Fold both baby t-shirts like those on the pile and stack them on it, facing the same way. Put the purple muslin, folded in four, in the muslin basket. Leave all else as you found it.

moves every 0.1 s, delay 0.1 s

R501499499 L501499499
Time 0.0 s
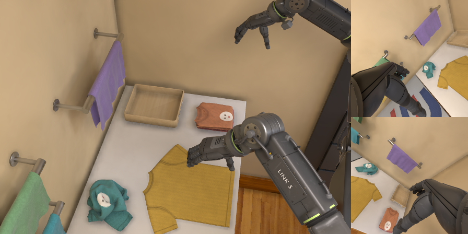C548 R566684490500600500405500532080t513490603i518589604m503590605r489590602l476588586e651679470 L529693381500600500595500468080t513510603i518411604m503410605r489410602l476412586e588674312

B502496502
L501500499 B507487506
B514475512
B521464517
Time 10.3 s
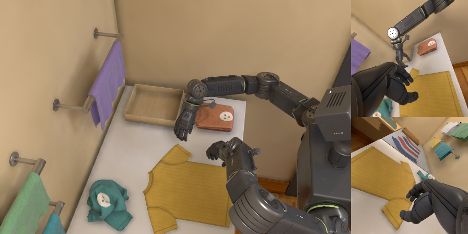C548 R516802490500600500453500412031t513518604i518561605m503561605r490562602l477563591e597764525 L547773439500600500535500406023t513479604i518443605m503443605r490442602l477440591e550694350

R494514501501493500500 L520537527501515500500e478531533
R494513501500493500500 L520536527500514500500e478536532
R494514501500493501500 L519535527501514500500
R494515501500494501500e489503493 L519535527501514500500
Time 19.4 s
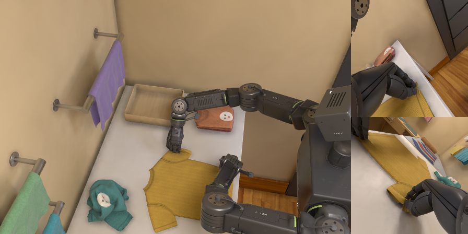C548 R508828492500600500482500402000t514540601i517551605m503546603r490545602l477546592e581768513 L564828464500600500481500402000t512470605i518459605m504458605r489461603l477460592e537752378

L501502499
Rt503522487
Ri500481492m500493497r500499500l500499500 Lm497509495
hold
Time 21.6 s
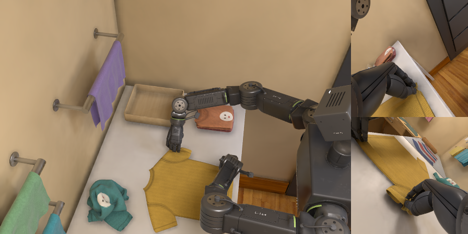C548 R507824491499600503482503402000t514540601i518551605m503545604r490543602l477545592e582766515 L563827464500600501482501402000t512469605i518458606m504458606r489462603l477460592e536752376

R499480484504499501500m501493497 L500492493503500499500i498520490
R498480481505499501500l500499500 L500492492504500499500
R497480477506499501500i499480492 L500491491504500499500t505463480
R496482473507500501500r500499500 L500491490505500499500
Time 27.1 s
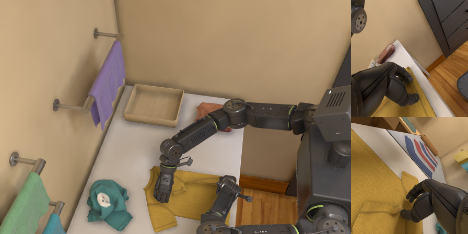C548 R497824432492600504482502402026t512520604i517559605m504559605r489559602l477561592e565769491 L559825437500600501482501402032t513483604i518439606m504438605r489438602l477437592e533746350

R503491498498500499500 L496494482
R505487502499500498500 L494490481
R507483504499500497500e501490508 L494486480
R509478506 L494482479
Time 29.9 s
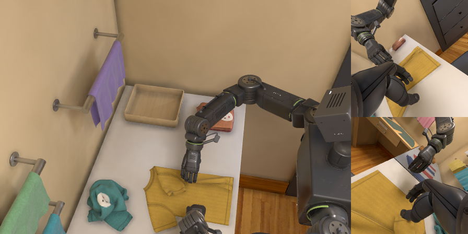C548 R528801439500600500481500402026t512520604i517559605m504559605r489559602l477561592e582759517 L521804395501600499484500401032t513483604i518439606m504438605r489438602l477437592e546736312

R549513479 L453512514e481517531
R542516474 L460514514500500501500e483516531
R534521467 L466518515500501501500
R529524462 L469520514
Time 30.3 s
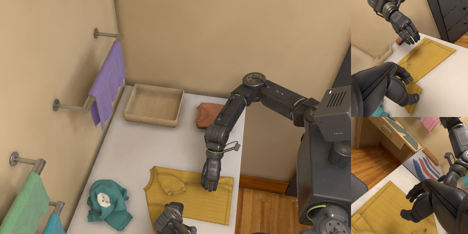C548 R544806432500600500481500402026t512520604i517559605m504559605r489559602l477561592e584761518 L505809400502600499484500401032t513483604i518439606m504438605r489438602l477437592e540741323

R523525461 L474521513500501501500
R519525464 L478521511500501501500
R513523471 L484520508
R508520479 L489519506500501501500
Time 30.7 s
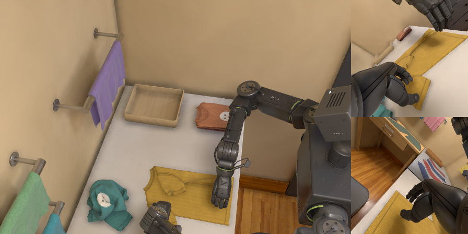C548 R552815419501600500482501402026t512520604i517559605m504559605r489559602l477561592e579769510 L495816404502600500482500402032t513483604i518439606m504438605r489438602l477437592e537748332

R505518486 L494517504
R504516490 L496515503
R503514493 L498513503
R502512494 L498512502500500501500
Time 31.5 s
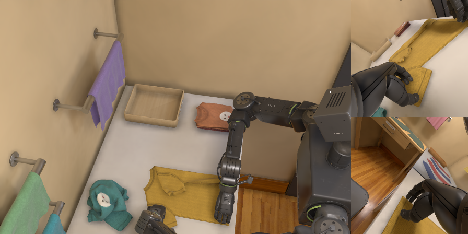C548 R554826412501600500482500402026t512520604i517559605m504559605r489559602l477561592e578775506 L492826406501600500481500402032t513483604i518439606m504438605r489438602l477437592e536754338

R501500500
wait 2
R501501500 L501501500
R501503500 L501502500
R501505500 L501503500
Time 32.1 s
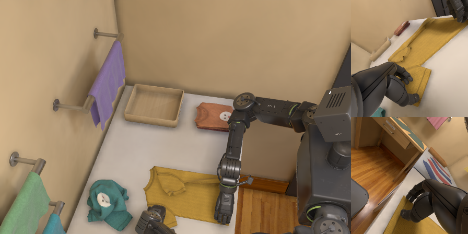C548 R554826412501600500482500402026t512520604i517559605m504559605r489559602l477561592e578776506 L492827406501600500481500402032t513483604i518439606m504438605r489438602l477437592e536755338

R501505500 L501503500
R501505500 L501503500
R501504499 L501503500
hold
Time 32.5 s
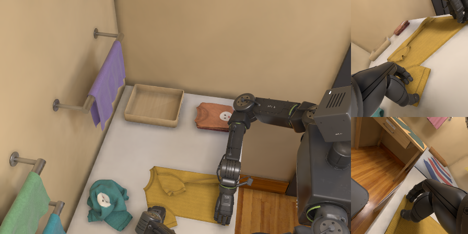C548 R554828412501600500482500402026t512520604i517559605m504558605r489559602l477561592e578777506 L492828406501600500481500402031t513483604i518439606m504438605r489438602l477437592e536756338

hold
Ri501500500m499501500 Lm500500501
Lt500499501
Ri501500501m499501501
Rm500501501 Lt500499500m499500500
hold
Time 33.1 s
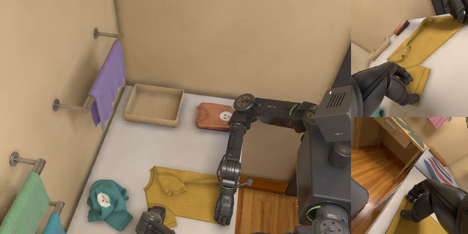C548 R554828412501600500482500402026t512520604i518558606m503558605r489559602l477561592e578777506 L492828406500600500482500402031t513483605i518439605m503439605r489438602l477437592e536756338

hold
Rt501501500i500501500 Lt499499500i499499500
Rt501503500i500496500m500498500r500496500l500497500 Lt500496500i500503500m500503500r500503500l500503500
R501502501t500505500i500494500m500495500r500494500l500495500 Lt500495500i500505500m500505500r500505500l500505500
Ri500494500m500495500r500494500l500495500 L501502499t500494500i500505500r500505500l500505500
Rt500504500i500493499m500495500r500494500l500495500 Lt500495500i500506500m500505500r500506500l500505500
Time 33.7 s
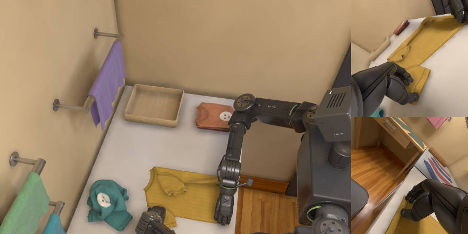C548 R554828412501600500482500402018t512523604i518553606m503554605r489553603l477557592e578777506 L492828406500600500482500402023t513479605i518443606m503443605r489443602l477441592e536756338

Rt500504500i500493500m500495500r500494500l500495500 Lt500495500i500506500m500505500r500506500l500505500
Rt500504500m500495500r500494500l500495500 L501502500t500495500i500506500m500505500r500506500l500505500
R500502500t500505500i500494500m500495500r500494499l500495500 Lt500494500i500506500m500505500r500506500l500505500
Rt500505500i500493499m500495500r500494499l500494500 Lt500494500i500506500m500505500r500506500l500505500
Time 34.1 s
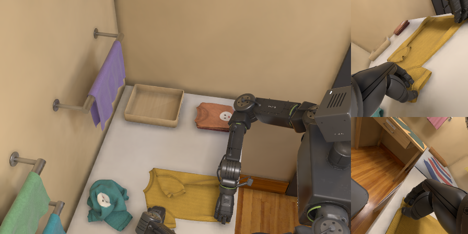C548 R554828412501600500482500402008t512526605i518547606m503548605r489546603l476550592e578777506 L492828406500600500482500402013t512474605i518450606m503448605r489450602l477447592e536756338

Rt500506500i500493499m500495500r500494500l501494500 Lt500493500i500507500m500505500r500506500l500505500
Rt500507499i500494498m500495500r500495500l501494500 Lt500493499i500507499m500505500r500506500l500505500
Rt500507499m500495500r500495500l500494500 Lt500493499i500508498m500505500r500506500l500505500
Rt500503499m500495500l500495500 Lt500493500i500507498m500505500r500506499l500505500
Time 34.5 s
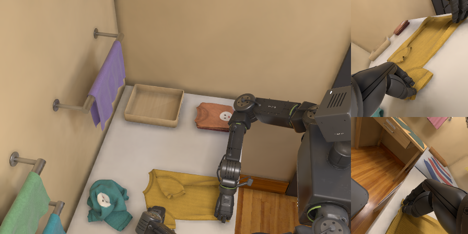C548 R554828412501600500482500402001t512529605i518541605m503542605r489540602l477543592e578777506 L492828406500600500482500402001t512469605i518456606m503454606r489458603l477454592e536756339

Rt501509497i499498499m500499499 Lt500498499m500506499l500505500
Rt503522492i498491497m501496497 Lm501507499l500505500
Rt505533484i498485493m501493495 Lt501488497m501503499
Rt505536481i498482491m501491495 Lt502474491i498512495m501505497
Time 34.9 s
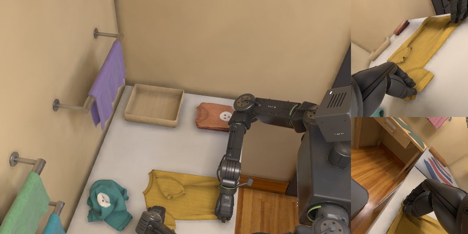C548 R554828412501600500482500402000t512530605i517542605m504541605r489538602l477540592e578777506 L492828406500600500482500402000t512470606i518458606m503459606r489461602l476459592e536756339

Lt504463483i497518492m501507495
Lt505461479i497521490m501509494
Lt505462479
hold
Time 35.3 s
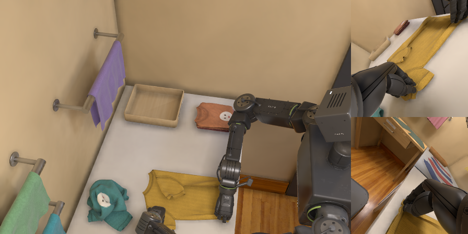C548 R554828412501600500482500402000t512531605i518542605m505541605r489538602l477540592e578777506 L492828406500600500482500402000t513466606i519456606m506457606r489462602l476460592e536756339

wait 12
R501500501 L502497501
R501498502499500501500 L502492503499500501500
R501495502 L502487506
R502493503498500501500i498481490 L503483507499500502500
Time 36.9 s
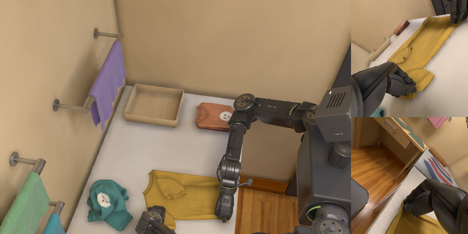C548 R554828412500600500482500402000t512531605i518542605m505541605r489538602l477540592e579776506 L492827406500600499482499402000t513466606i519456606m507457606r489462602l476460592e536754338

R502492504498500501500 L504481509499500502500
R502492505498500501500t506524485 L504480511498501503500
R502491506497500501500i498486492 L504480515497501503500
R503491507496500501500 L505480518496501503500e497480513
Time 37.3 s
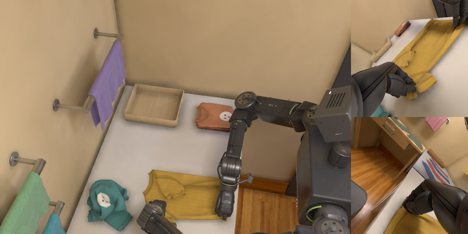C548 R554825414499600497482497402000t511541602i517537604m505541605r489538602l477540592e580775509 L492820410497600497481497402000t513466606i519456606m507457606r489462602l476460592e535749339

R503492508495500501500 L506481521496500504500
R503492509495500501500 L507481524496501504500
R503492510495500501500 L507483527495501505500
R503493511494500501500 L507484529494501505500
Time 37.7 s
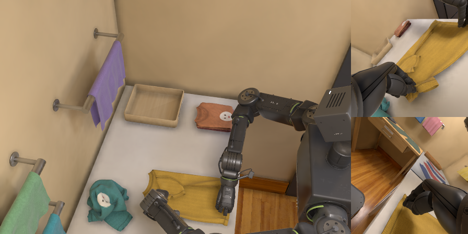C548 R555822417498600491482491402000t511541602i518537604m505541605r489538602l477540592e584773513 L494814417493599492481491402000t513466606i519456606m507457606r489462602l476460592e534742345

R503494512494500501500i498487493r500504500l500504500 L508488531494501506500
R504496513493500501500 L509491532494501506500e500484533
R504498513493500501500t505521488i498489494m500492496 L509495533494501507500
R504499513493500501500t503513493i500493497m499495498 L508498533494501507500
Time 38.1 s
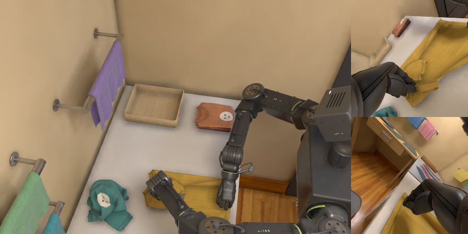C548 R555820421497599484482483403000t511541602i518538604m505542605r489541602l477543592e590772518 L496810428486598485480482404000t513466606i519456606m507457606r489462602l476460592e533737356

R504500512494500501500t501505497i501498499m498498499 L508501532494501507500
R503501511494500501500t500496500i500503501m497500500 L508503531494501506500
R503502510494500501500 L508506529495501506500e504509533
R503503510495500501500 L507509526495500505500e505512532
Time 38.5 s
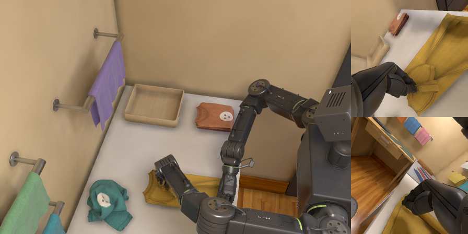C548 R556820425495597476482475405000t511539601i520540605m503542605r489542602l477544592e596771522 L498811439478595477481473406000t513466606i519456606m507457606r489462602l476460592e534736368

R503504509495500501500 L506512523496500505500
R502505507496500501500 L505513520496501505500
R501506506497500501500 L505515517497501504500e505518521
R502506504497500501500t500498501e505501501 L505515514498501503500e505522517
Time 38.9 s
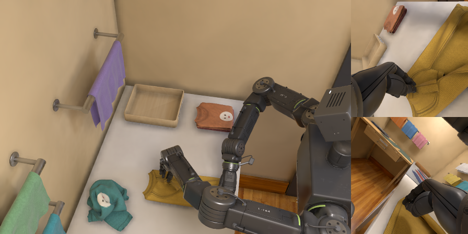C548 R557822428494595470483469406000t511538601i520540605m502542605r489542602l477544592e600771524 L500815448473592472482467408000t513466606i519456606m507457606r489462602l476460592e536741378

R502506503e504500502 L504515510498500502500e504523512
R502506502498500500500m501500500 L503515508498500502500e505523512
R501505502 L503514506499500502500e504519510
R501504501499500500500 L502513505499500502500e505517508
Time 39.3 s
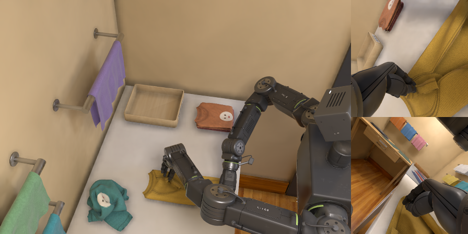C548 R557824430494594467483467407000t511538601i520540605m503542605r489542602l477544592e602771525 L500820452471591469482464409000t513466606i519456606m507457606r489462602l476460592e538748382

R501503501i500501500 L502509502
Rt500498500
hold
hold
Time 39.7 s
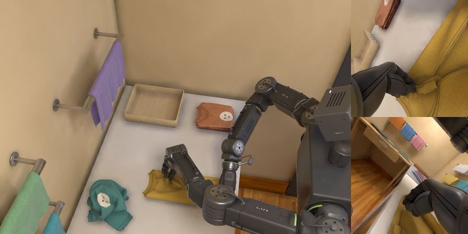C548 R557825430494594467483466408000t511538601i519541605m503542605r489542602l477544592e602771525 L501823453470590469483463409000t513466606i519456606m507457606r489462602l476460592e539751383

hold
hold
hold
L501499498
Rm500499500
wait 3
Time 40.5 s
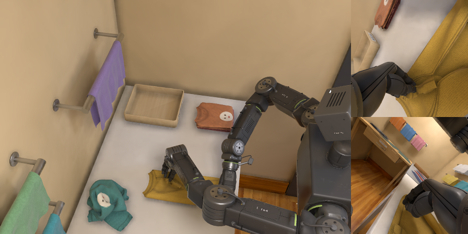C548 R557825430494594467483466408000t511538601i520541605m503541606r489542602l477544592e602771525 L501823453470590469483463409000t513466606i519456606m507457606r489462602l476460592e538750383

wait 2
R500493498502500500500t500498501i501501501m500500499r500501500l500501500
R500486497505500499500t500492502i501506502m500507501r500507501l499506500
R499480495507500499500t499482503i501515503m499518503r500512500l499515501
R498479494509500499500t499479502i501520502m500517501r500521501l500515500
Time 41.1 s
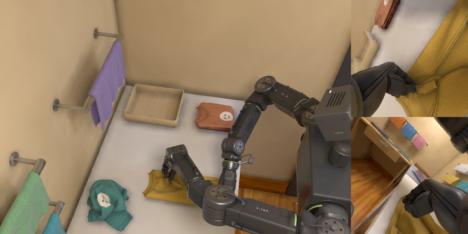C548 R557822430495596471483470406005t511530603i520546607m503549607r489548603l476550592e600769525 L501823453470590469483463409000t513466606i519456606m507457606r489462602l476460592e538750383

R497480492510501498500t500485501i500517500r501515499l501513499
R497482490511501498500i499512499m501507498r501508499l501508499
R497484487511500498500t501498500i498505498
R496485484511500498500i498502498
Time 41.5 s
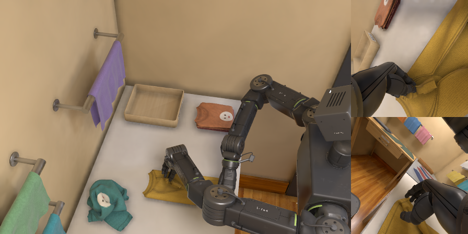C548 R556815427497599483481483403034t511515604i520563607m503562606r490563602l477564592e593766522 L501823453470590469483463409000t513466606i519456606m507457606r489462602l476460592e538750383

R495488482511500498500
R495490480510500498500t501501501
R495493481509500499500
R496496482507500499500i499500500
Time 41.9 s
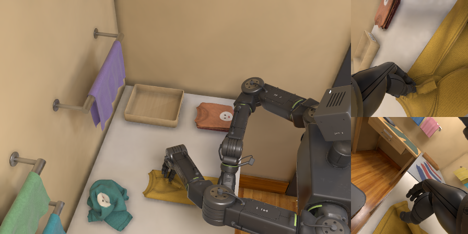C548 R554812421499600495481495402034t512516605i518563606m504563605r490563602l477564592e583765516 L501823453470590469483463409000t513466606i519456606m507457606r489462602l476460592e538750383

R498498488505500500500
hold
hold
R501499499500500500500 L501499499
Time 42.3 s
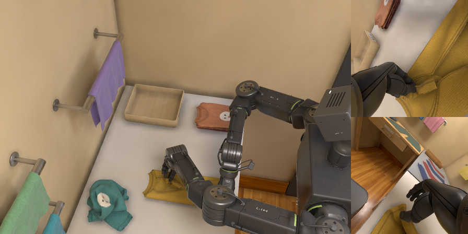C548 R553811419499600500481500402034t512516605i517563606m504563605r490563602l477564592e579765512 L501823453470590469483463409000t513466606i519456606m507457606r489462602l476460592e538750383

hold
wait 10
R500500499i500499500
R498501496503500499500t500494500i500505500m500505500r500506500l500505500
R496502492505500499500t500489500i500511500m500511500r500511500l500511500
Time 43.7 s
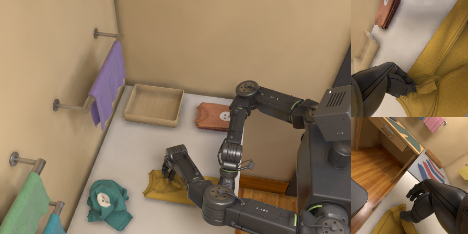C548 R553812419500600500481500402036t512515605i517564606m504564606r490564602l477566592e578765512 L501823453470590469483463409000t513465605i519456606m507456606r489462602l476460592e538750383

R493504488507499498500t500485500i500515500m500515500r500514500l500514498
R492505486509499498500r500511500
R492506487510500498500
R492506488511500498500l500503499
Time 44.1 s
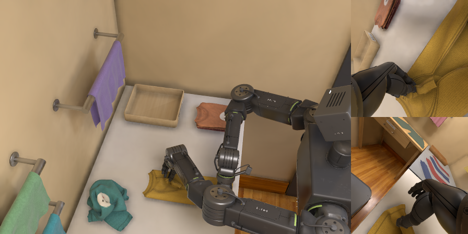C548 R550813415502599510482511402064t512501605i517578606m503578606r490579602l477577591e571764505 L501823453470590469483463409000t513465605i519456606m507456606r489462602l476460592e538750383

R493508490511500498500
R494509492511500498500
R495510493511500498500
R496510494511500499500
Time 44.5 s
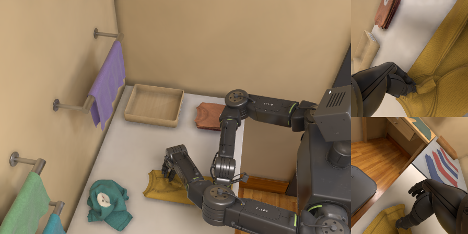C548 R548817413505597524482524405066t512500605i517578606m503579606r490579602l477580590e565764496 L501823453470590469483463409000t513465605i519456606m507456606r489462602l476460592e538750383

R498509496509500499500
R499508497508500499500
R500505499e494496491
hold
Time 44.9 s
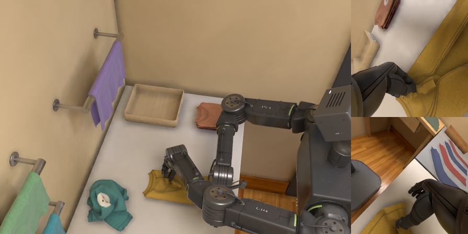C548 R547820412507594533483534407066t512500605i517578606m503579606r490579602l477580590e562763491 L501823453470590469483463409000t513465605i519456606m507456606r489462602l476460592e538750383

hold
L501499499
R501500499
hold
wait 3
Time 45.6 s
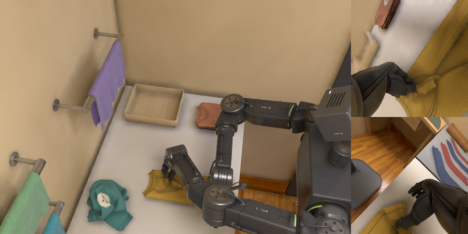C548 R547820412507594534483534408066t512500605i517578606m503579606r490579602l477580590e562762491 L501823453470590469483463409000t513465605i519456606m507456606r489462602l476460592e538751382

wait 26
R501501499502500500500
R501502499503500499500e496494495
R501504499504500499500e494491492
R500505499505500499500e493488491
R500505500506500499500e492488488
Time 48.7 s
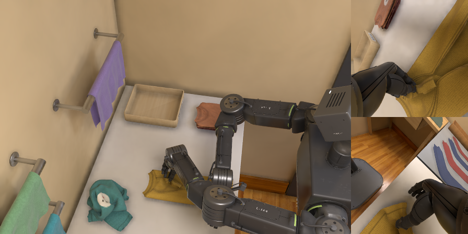C548 R547821412507593537483538409066t512500605i517578606m503579606r490579602l477580590e560760488 L501823453470590469483463409000t513465605i519456606m507456606r489462602l476460592e538750383

R501504500507500499500e492487488
R501503501507500499500e493489488
R501503501507500499500
R502502503505500499500e496492493
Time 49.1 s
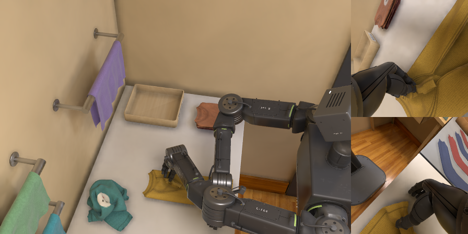C548 R547823412509589544484545412066t512500605i517578606m503579606r490579602l477580590e558756484 L500823453470590469483463409000t513465605i519456606m507456606r489462602l476460592e538750383

R503502506504500500500
R503500511
R504500514502500500500
R504500516
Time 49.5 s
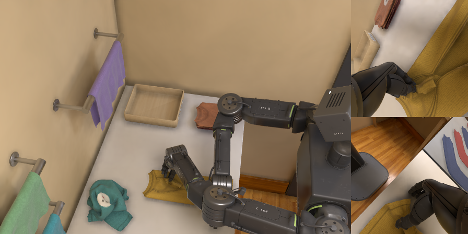C548 R547823415509587548484549414066t512500605i517578606m503579606r490579602l477580590e558754485 L501823452470590469483463409000t513465605i519456606m507456606r489462602l476460592e538750383

R504500515
R503500510
hold
hold
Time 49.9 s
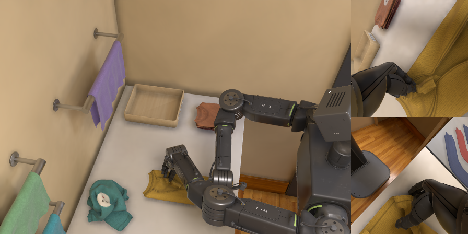C548 R548823420509587549484550415066t512500605i517578606m503579606r490579602l477580590e559754489 L501823453470590469483463409000t513465605i519456606m507456606r489462602l476460592e538750382

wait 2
Rt500501500i500499500m500498500r500497500l500498501
Rt500503500i500497500m500495500r500495500l500496502
R500500499i500497500l500496502
R500500499501500500500t500503500i500496500m500495500r500495500l500496501
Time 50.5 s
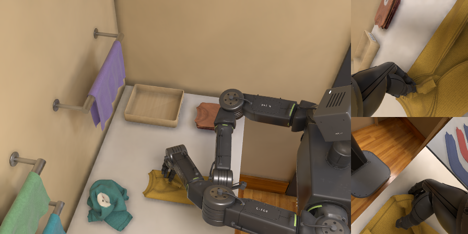C548 R548823420509587549484550415061t512502605i517577606m504576606r490575602l477577591e559754489 L501823453470590469483463409000t513465605i519456606m507456606r489462602l476460592e538750383

Rt500503500i500496500m500495500r500495500l500495500
R500500499t500503500m500495500r500495500l500496500
R500501498t500503500i500496500m500495500r500495500l500499499
Rt500503500i500496500m500495500r500495500l499501499
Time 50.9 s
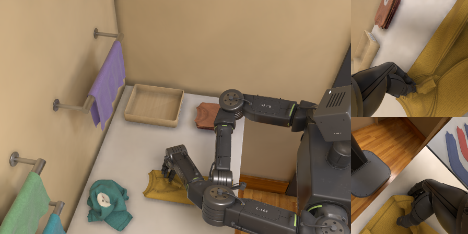C548 R548824420509586550484551415053t512505605i517572606m504570606r490570602l478569593e559754488 L501823453470590469483463409000t513465605i519456606m507456606r489462602l476460592e538750383

Rt500503500i500496500m500495500r500495500l499503498
R501500498t500504500i500496500m500494500r500495500l499503498
Rt500504500i500495500m500494500r500495500l499503498
R501501498t500504500i500495500m500494500r500495500l499508498
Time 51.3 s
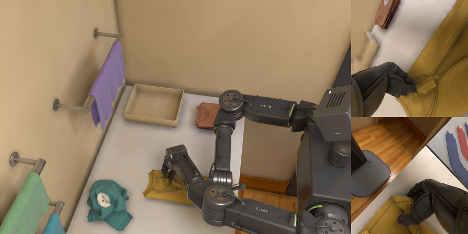C548 R548824419509586550484551415043t512509605i517567606m504563606r490563602l478568594e559754488 L501823453470590469483463409000t513465605i519456606m507456606r489462602l476460592e538750383

Rt500505500i500495500m500494500r500495500
R500501498t500505500i500494500m500494500r500495500
R500501498t500505500i500494500m500494500r500495500
Rt500505500i500494500m500494500r500495500
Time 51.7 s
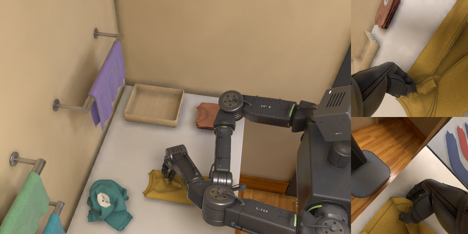C548 R548824419509586550484551415030t512515605i517560606m504555606r490557602l477575592e559755487 L501823453470590469483463409000t513465605i519456606m507456606r489462602l476460592e538750383

R501501498t500506500i500494500m500494500r500495500
R501501498t500506500i500494500m500494500r500495500
R501501497t500506500i500494500m500494500r500495500
R500501497t500506500i500493500m500494500r500495500
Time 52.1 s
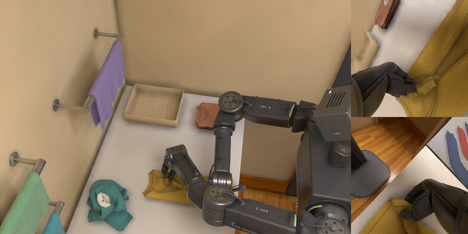C548 R548825418509586550484551415016t512521605i517553606m504548606r490551602l476576592e558755487 L501823453470590469483463409000t513465605i519456606m507456606r489462602l476460592e538750383

Rt500505500i500493500m500494500r500495500
R500501497t500506499i500493499m500494499r500495500
Rt500506500i500493499m500494499r500495500
R501501497t500505500i500494499r500495500
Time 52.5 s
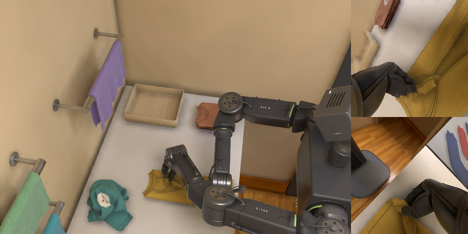C548 R547825418509586550484551415002t513528605i517544606m504541606r490545602l476576592e558755486 L501823453470590469483463409000t513465605i519456606m507456606r489462602l476460592e538750383

R501501497t500505500i500495499r500495500
R501501497t500507499r500496500
Rt500508499i500497499
Rt501511497i500495498m500496498
